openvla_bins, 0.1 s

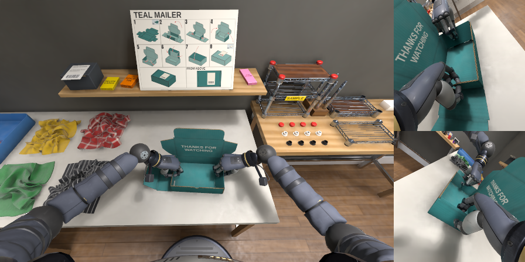R 116 198 727, -24 60 76, -97 -19 -16, 15, tips 15 35 122, 23 66 125, 6 66 124, -10 42 59, -22 41 53. L -108 212 736, 0 73 68, -95 21 -23, 0, tips 15 -39 105, 19 -54 108, 6 -45 63, -10 -43 55, -22 -42 50. Base. Head 0 50. Camera 736, 0 -64 -77

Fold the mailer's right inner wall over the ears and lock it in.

129 129 129 128 126 130 1 128 128 128 128 128 128 128 128 128 128 128 128 128 128 128 128 127 128 128 128 128 1 128 128 128 128 128 128 128 128 128 128 128 128 128 128 128 128 128 128 128 128
